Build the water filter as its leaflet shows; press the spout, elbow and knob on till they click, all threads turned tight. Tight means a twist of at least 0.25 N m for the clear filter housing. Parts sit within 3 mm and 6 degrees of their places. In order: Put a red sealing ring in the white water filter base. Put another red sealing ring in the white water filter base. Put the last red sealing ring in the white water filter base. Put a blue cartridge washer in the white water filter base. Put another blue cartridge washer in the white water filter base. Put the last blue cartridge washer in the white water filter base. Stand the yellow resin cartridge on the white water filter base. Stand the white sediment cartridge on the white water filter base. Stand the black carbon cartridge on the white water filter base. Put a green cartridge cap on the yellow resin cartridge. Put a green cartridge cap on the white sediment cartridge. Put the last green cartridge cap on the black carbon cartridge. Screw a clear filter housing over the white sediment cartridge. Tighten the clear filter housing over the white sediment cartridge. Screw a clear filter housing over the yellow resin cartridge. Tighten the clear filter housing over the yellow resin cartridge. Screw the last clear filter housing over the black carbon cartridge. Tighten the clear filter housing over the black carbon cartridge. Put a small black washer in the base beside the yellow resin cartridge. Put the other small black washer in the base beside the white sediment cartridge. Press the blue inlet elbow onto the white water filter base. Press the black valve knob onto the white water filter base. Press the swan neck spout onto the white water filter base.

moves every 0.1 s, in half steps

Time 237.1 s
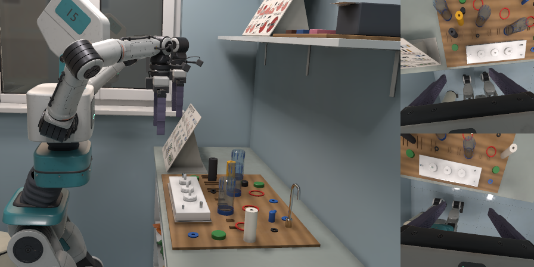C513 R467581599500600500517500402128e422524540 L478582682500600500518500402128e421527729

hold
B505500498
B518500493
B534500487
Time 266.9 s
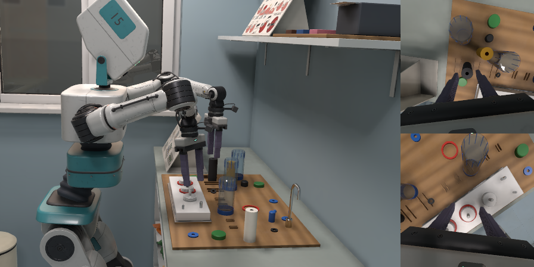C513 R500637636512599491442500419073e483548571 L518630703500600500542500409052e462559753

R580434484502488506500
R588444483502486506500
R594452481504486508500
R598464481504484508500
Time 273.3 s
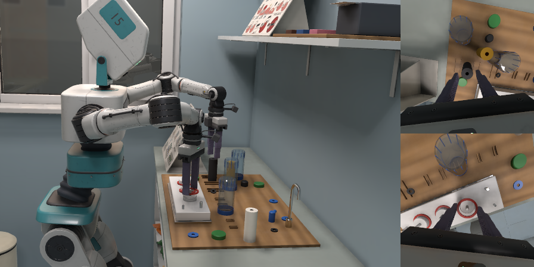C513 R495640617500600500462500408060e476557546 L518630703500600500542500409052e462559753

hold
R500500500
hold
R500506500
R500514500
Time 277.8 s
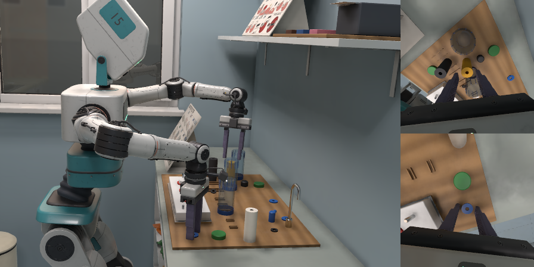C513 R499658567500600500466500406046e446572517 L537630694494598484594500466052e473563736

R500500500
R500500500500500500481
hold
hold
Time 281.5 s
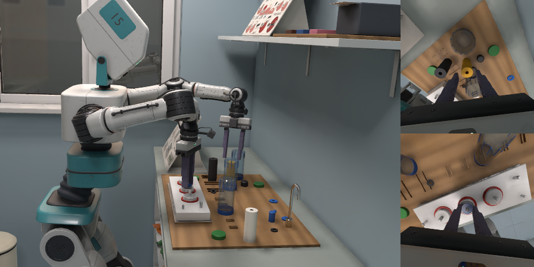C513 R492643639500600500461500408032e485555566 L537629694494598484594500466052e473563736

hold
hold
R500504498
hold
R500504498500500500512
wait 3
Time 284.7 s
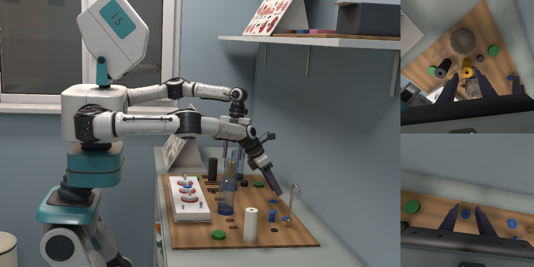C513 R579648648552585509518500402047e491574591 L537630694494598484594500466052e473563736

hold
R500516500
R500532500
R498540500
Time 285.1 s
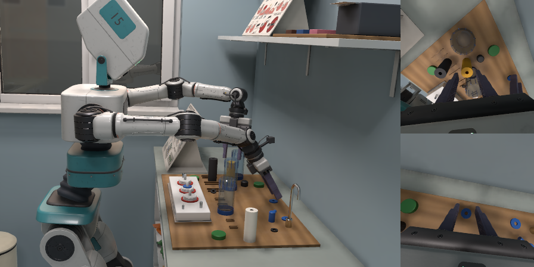C513 R579652648552585509518500402047e491576591 L537630694494598484594500466052e473563736

R500534500
R500522502
hold
hold
R500500500500500500480
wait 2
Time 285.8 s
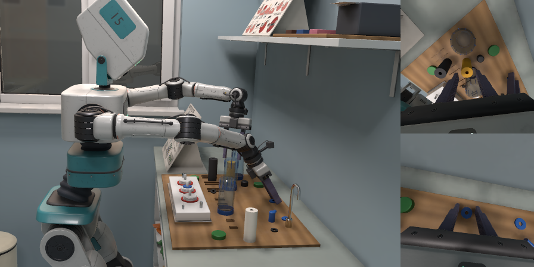C513 R579656648552585509517500402047e491579592 L537630694494598484594500466052e473563736

hold
hold
hold
hold
hold
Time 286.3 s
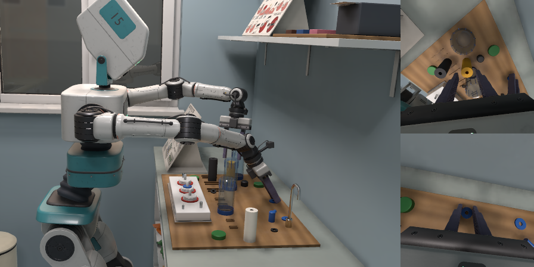C513 R579656648552585509517500402031e491579592 L537630694494598484594500466052e473563736

R484488502
R464476504
R438468506
R416466510500502502500
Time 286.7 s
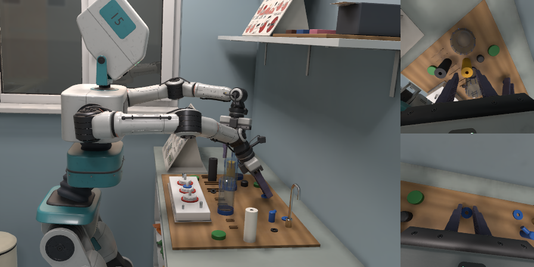C513 R568651650553584509517500402031e491573586 L537630694494598484594500466052e473563736

R406464515
R402466515
R400468513
R398470513500502502500e490456494
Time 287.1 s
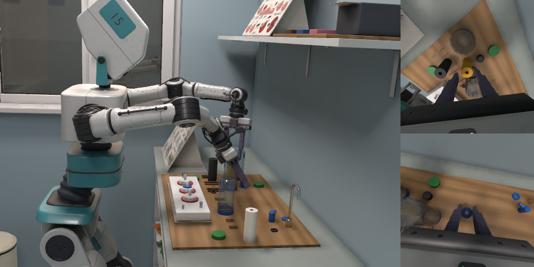C513 R547643653553584509516500401031e489562580 L537630694494598484594500466052e473563736

R398472515
R398474515498502502500
R398474515
R396474517500502502500
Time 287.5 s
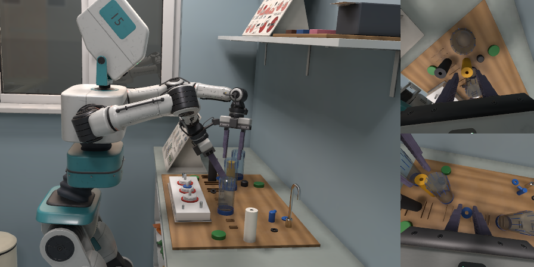C513 R527638655553584508515500401031e487554580 L537630694494598484594500466052e473564736

R396476517
R398480515500502502500
R398486515e490472540
R404490515498502500500
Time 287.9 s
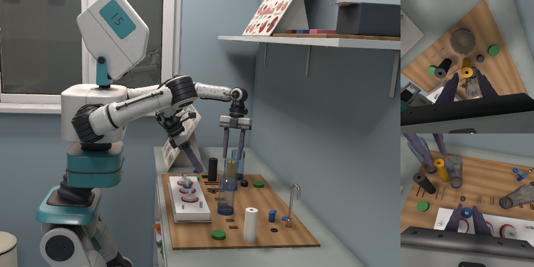C513 R501633659553585508514500401031e485547586 L537629694494598484594500466052e473563736

R426502510
R452512506
R478510504
R494504502500500502500
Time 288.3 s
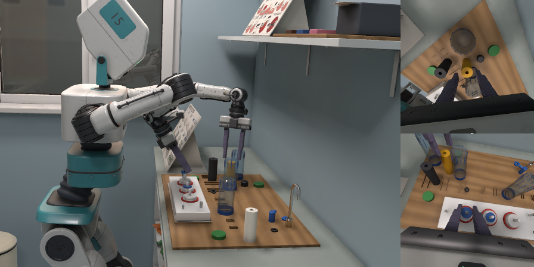C513 R492634660553585507513500401031e484546593 L537630694494598484594500466052e473563736

hold
hold
R502506500
R502516500500500498500
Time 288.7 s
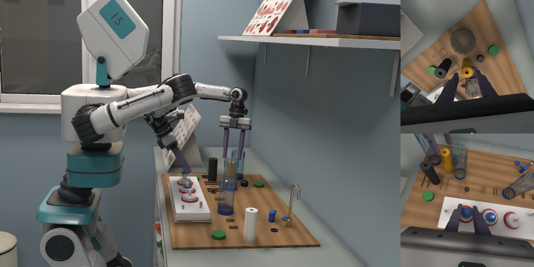C513 R492635660553585507513500401031e485547593 L537630694494598484594500466052e473563736

R500526500
R500530502
R500526500
R500518500
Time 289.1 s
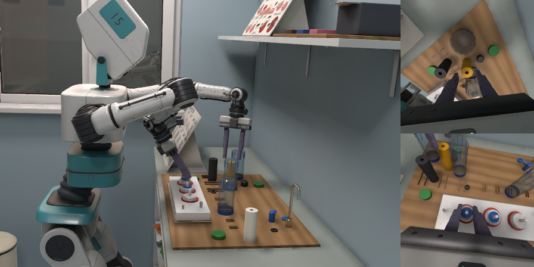C513 R493641661553584507513500401031e486550595 L537630694494598484594500466052e473563736

R500510500
hold
hold
R498502500500500500513
hold
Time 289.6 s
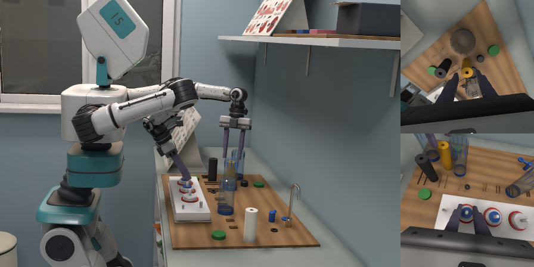C513 R492642661554584507513500401031e486551596 L537630694494598484594500466052e473563736

hold
R500502500
hold
hold
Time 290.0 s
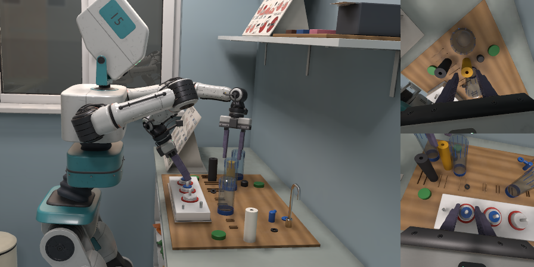C513 R492642660553584507513500401043e486551596 L537630694494598484594500466052e473563736

R502492500
R506474498
R522456488500502500500
R544444474500504502500
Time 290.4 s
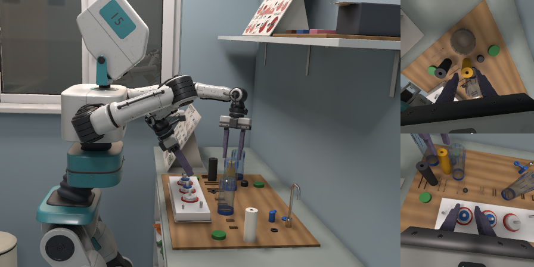C513 R494637659553584507513500401044e485548592 L537630694494598484594500466052e473563736

R564446464500504504500
R576458456500504504500
R582470452500506502503
R586478450500506502500
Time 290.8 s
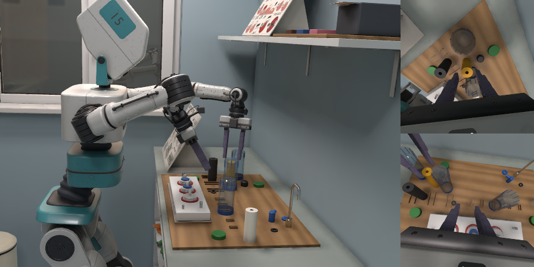C513 R513626648551586505509500400044e483545575 L537630694494598484594500466052e473563736

R586484448500506504500
R586492448500506504500
R588496448500506502500
R588500448500506502500e496512474
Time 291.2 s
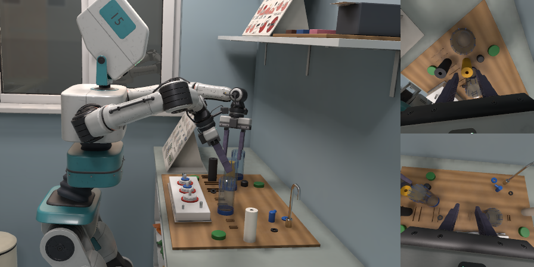C513 R532625637548588503504501400047e482549564 L537630694494598484594500466052e473563736

R586504448500506502500
R586506450500506502500
R586512450500506502500
R588516448500506502500
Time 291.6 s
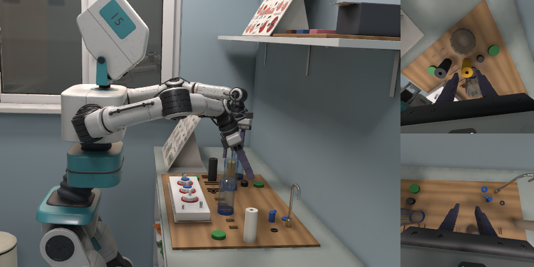C513 R552627625546589501499501400047e482553561 L537630694494598484594500466052e473563736

R586520448498506502500
R584524452498506502500
R582532454500506502500
R580538454500506502500
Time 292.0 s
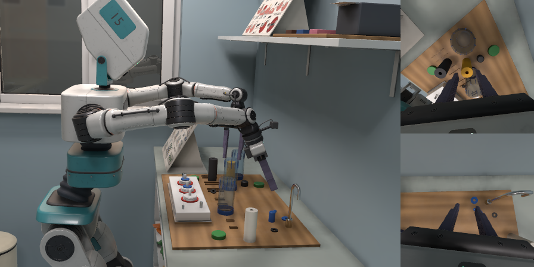C513 R570633614543590498495500400047e486561564 L537630694494599484594500466052e473563736

R574548458500506500500
R564558464500504500500
R548560474500502500500
R526552488
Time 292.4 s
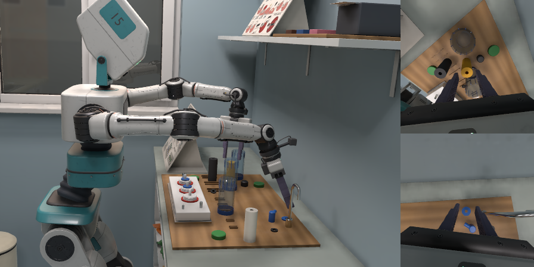C513 R582644606541591497492500400047e489571572 L537630694494599484594500466052e473563736

R510534498498502498500
R502514500
hold
hold
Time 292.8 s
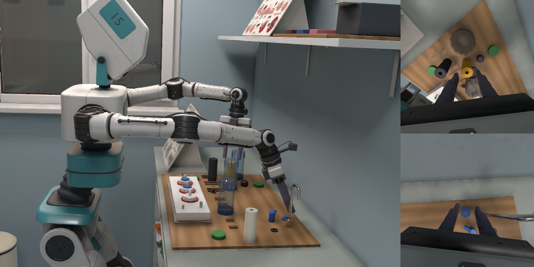C513 R583648606542591496491500400047e490574573 L537630694494598484594500466052e473563736

R500508502
R500518502
R498528502
R500534500
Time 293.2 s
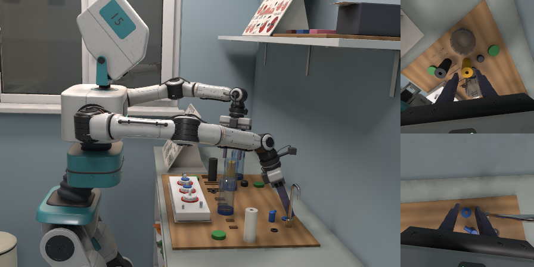C513 R583653606542591496491500400047e490576574 L537630694494598484594500466052e473563736

R500528500
R500520500
R500510500
hold
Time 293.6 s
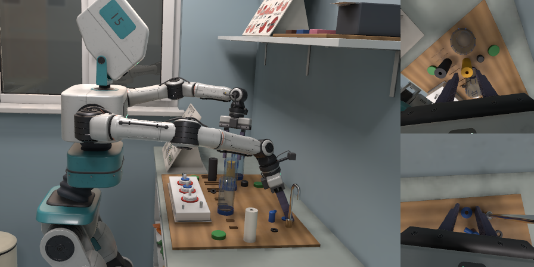C513 R583657606542591496491500400047e490578574 L537630694494598484594500466052e473563736

hold
R500502500500500500480
hold
hold
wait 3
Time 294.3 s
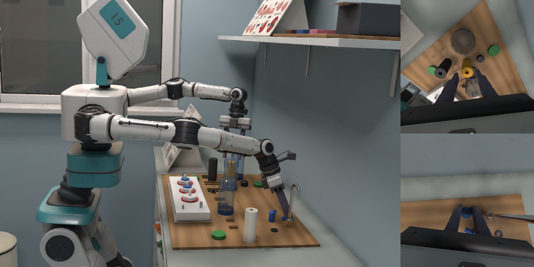C513 R583657606542591496491500400031e490578575 L537630694494598484594500466052e473563736

hold
hold
R500482500
R496458500
R488430502
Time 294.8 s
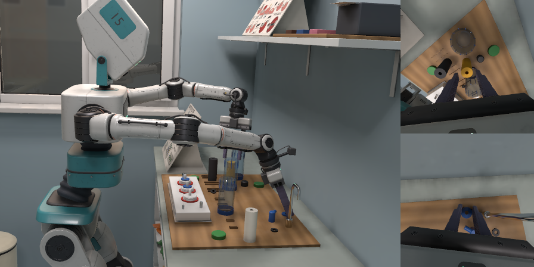C513 R583651606542591496491499400031e490576573 L537630694494598484594500466052e473563736

R476414502502502500500
R460410504500504502500e482432466
R446416506500506502500e480434466
R430426508500508502500
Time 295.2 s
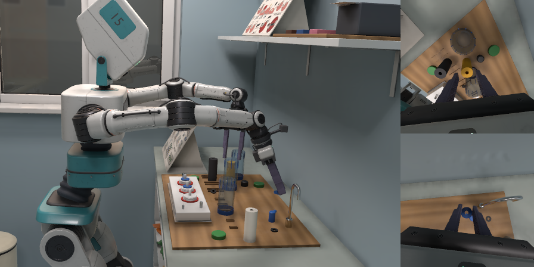C513 R573631607543590495488500401031e487562565 L537630694494598484594500466052e473564736

R418438508500508502500
R410450511500510502500
R406460511500510504500
R402472511500510504500
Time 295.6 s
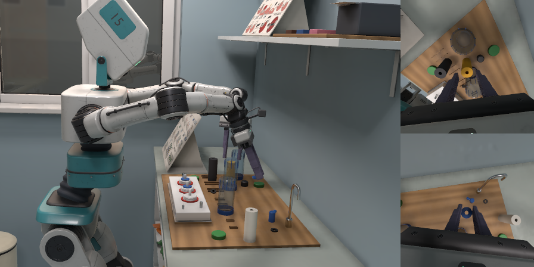C513 R553620609542591492481500402031e480552556 L537630694494598484594500466052e473564736

R398482513500510502500
R396490513500512502500
R396498513500512502500e480474486
R396508513500510502500
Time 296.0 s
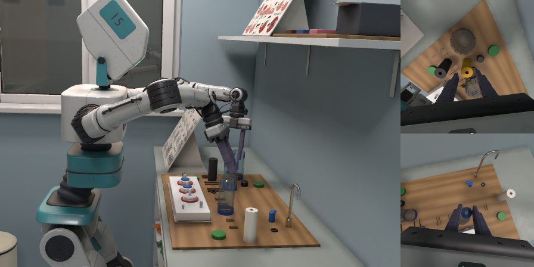C513 R530618612541590488473500404031e475547551 L537630694494598484594500466052e473564736

R396516513500510502500
R398524513500512502500
R402532511500512502500
R410544511500510502500e510494520
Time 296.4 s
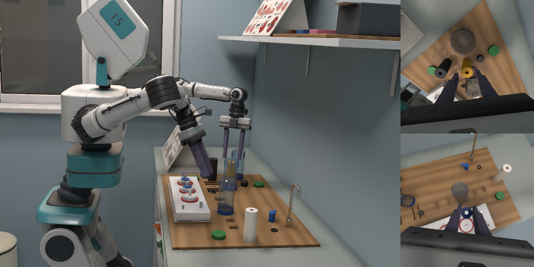C513 R510623614541590485466500406031e474544551 L537630694494598484594500466052e473564736

R422554510500508502500e516500528
R448552506e518510524
R474542504500502502500
R490524502
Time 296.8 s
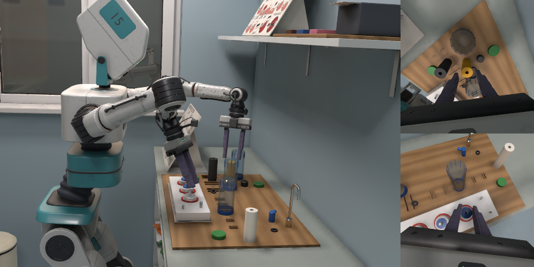C513 R498634616539590483462500408031e477546557 L537630694494598484594500466052e473563736

R496508500
hold
hold
R502508502
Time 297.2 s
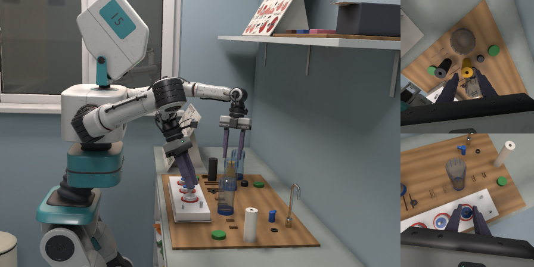C513 R498635616539591484462500408031e478546557 L537630694494598484594500466052e473563736

R502516502
R502524500
R500530500
R500528500
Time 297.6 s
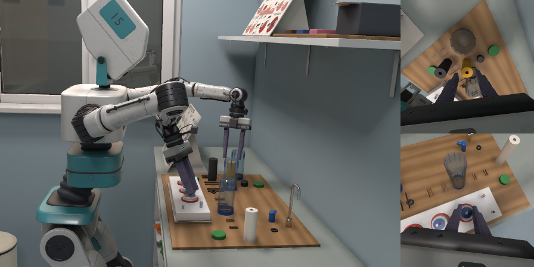C513 R498641616539591483462500408031e480549558 L537630694494598484594500466052e473563736

R500518500
R500510500
hold
R500502500
hold
R500502500500500500513 L500502500
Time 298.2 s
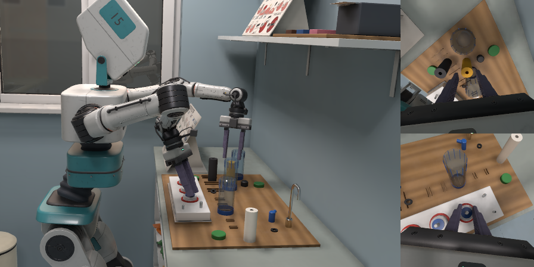C513 R498642616539590484462500408031e481550559 L537630694494598484594500466052e473563736

L500512500
L502526502
L502540502
L500548500
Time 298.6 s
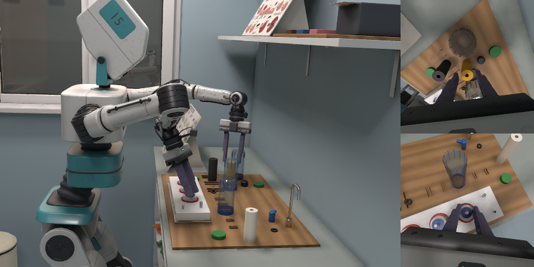C513 R498642616539590484462500408036e480550559 L537633694494598484594500466052e473566736

L500544500
L500532500
L500516500
hold
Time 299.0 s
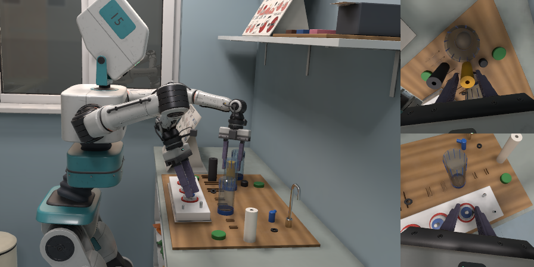C513 R498642616539590484462500408043e480550559 L537642694494598484594500466052e473569737

hold
L500500500500500500476
hold
hold
hold
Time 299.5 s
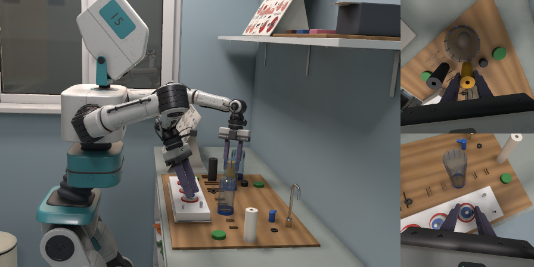C513 R498642616539590484462500408043e480550559 L537642694494599484594500466037e473569737

hold
hold
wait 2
R508486494500500502500 L502478500e496480498
R516470484502500504500 L502454500e496470496
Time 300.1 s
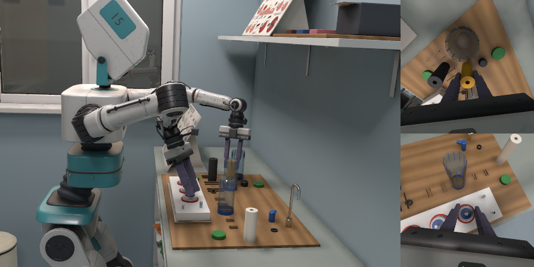C513 R499641615539591484462500407044e480550558 L537640694494598484594500466037e473568737

R530462462504500508500 L500426500
R548460444504498512508 L500408498
R558466434504498514500 L500396498
R560476430506498516500 L498394498
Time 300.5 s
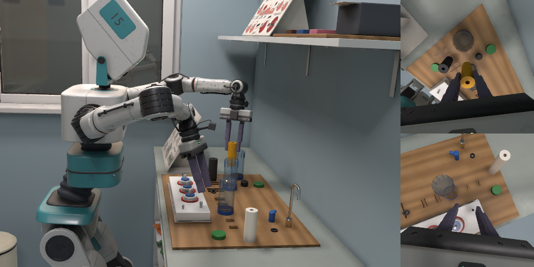C513 R510632602529595488463500407052e470550542 L537618694494598484594500466037e472559735

R562482428506498516500e464514452 L496396492
R564484428504498516500 L488408478
R564486426504498516500 L472438450
R564492426506498516500 L460472422500502500500
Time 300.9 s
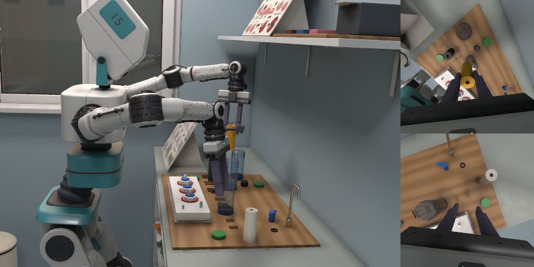C513 R524629586516598493464499407052e464554534 L533601686494599484594500466037e471550730

R564494426506498514500 L451494408
R564496426504498514500 L449508406e498486488
R562498430504498514500 L449516408498502500500e500488484
R558504434506498514500 L449520410
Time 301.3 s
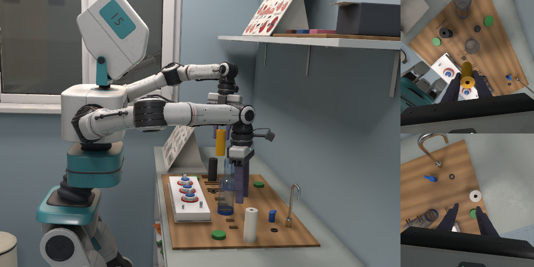C513 R537628570504600498466500406052e467557535 L521603665494599484593499465037e471547727

R546510448504498510500 L449524410500502502500
R530512466502500506500 L451526408500502502500
R516506482 L451528410
L451528410498502500500
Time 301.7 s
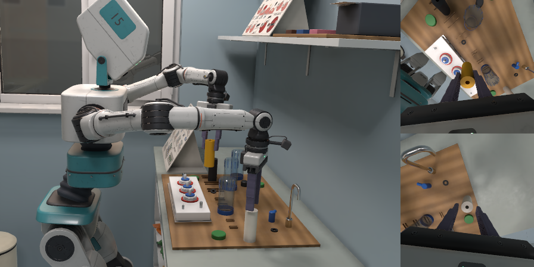C513 R543630563499600501466501406052e472560539 L510609645494599484593500464037e473547719

L451528410
L451530412
L454532414500502500500e502502442
L456530418e500502440
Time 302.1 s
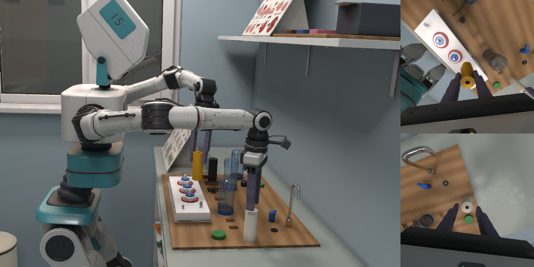C513 R543630563500600500466500406052e472560539 L500617625493599485593501462037e474548706

L466524436498502500500e500504454
L476518456e500506470
L488508480
L498502494
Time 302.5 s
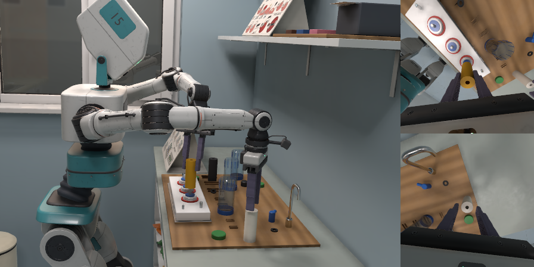C513 R543630563500600500466500406052e472560539 L495620617493598484592500462037e474549698

hold
hold
L500506502
L498514500
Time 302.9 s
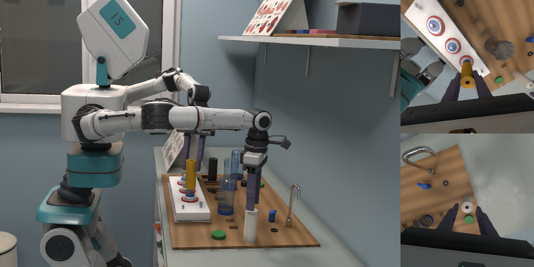C513 R543630563500600500466500406052e472560539 L495621617493598484592500462037e474550698

L498522500
L500526500
L500524500
L500516500
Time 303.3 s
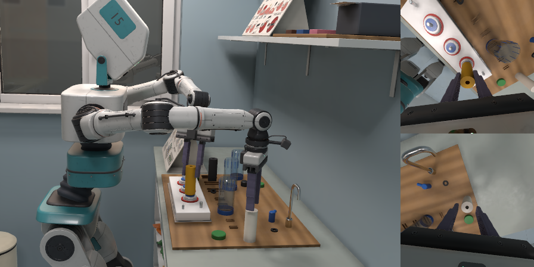C513 R543630563500600500466500406052e472560539 L495626617493598484592500462037e475552699

L500508500
hold
hold
R498512500 L500502500500500500513
R498526500
